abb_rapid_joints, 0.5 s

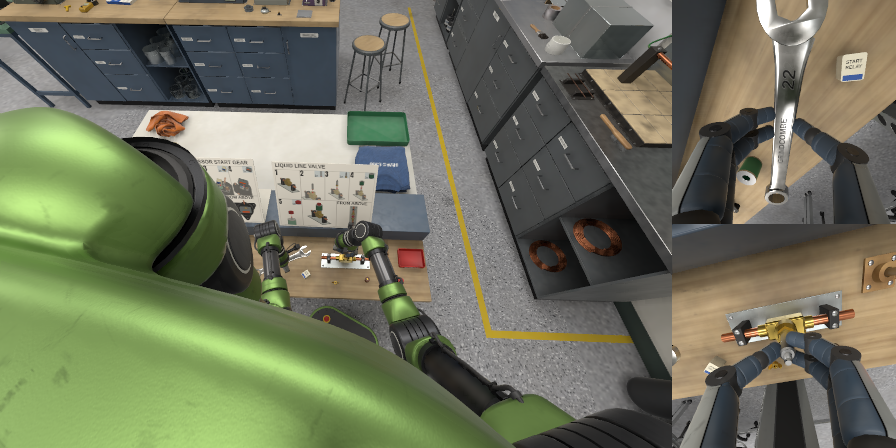R joints -42 13 69 39 -70 102, 393 150 906, 1 -1 -100, 35 -94 1, 4, tips 0 -10 144, 12 11 145, -12 11 146. L joints 44 -18 97 5 -110 10, 240 371 874, 9 13 -99, -58 -80 -16, 16, tips 0 17 145, 12 -17 146, -12 -16 146. Torso joints 832. Base. Head 29 63. Camera 87 32 1818, 40 22 -89, 48 -88 0
T_ROB_R: MoveAbsJ [-42.4,12.9,68.9,38.6,-69.5,101.7], vmax, fine, tool0;
T_ROB_R: g_MoveTo 4.0;
T_ROB_R: Set_thumb [0.0,-10.5,143.7];
T_ROB_R: Set_index [11.5,10.6,145.3];
T_ROB_R: Set_middle [-11.5,10.7,145.5];
T_ROB_L: MoveAbsJ [44.2,-17.6,97.2,4.8,-110.0,10.5], vmax, fine, tool0;
T_ROB_L: g_MoveTo 16.4;
T_ROB_L: Set_thumb [0.0,17.0,144.8];
T_ROB_L: Set_index [11.5,-16.7,145.5];
T_ROB_L: Set_middle [-11.5,-16.3,145.9];
Set_torso [832.1];
Set_base [0.0,0.0,0.0];
Set_head [28.5,63.1];

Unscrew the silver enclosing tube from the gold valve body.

T_ROB_R: MoveAbsJ [-44.2,29.0,44.6,26.0,-103.9,40.9], vmax, fine, tool0;
T_ROB_R: g_MoveTo 0.0;
T_ROB_R: Set_thumb [0.0,6.2,135.0];
T_ROB_R: Set_index [11.5,-0.5,140.8];
T_ROB_R: Set_middle [-11.5,-2.5,140.1];
T_ROB_L: MoveAbsJ [44.1,-17.6,97.3,4.9,-110.1,10.5], vmax, fine, tool0;
T_ROB_L: g_MoveTo 1.8;
T_ROB_L: Set_thumb [0.0,-11.3,129.8];
T_ROB_L: Set_index [11.5,5.0,136.1];
T_ROB_L: Set_middle [-11.5,7.3,134.8];
Set_base [0.1,-0.1,0.0];
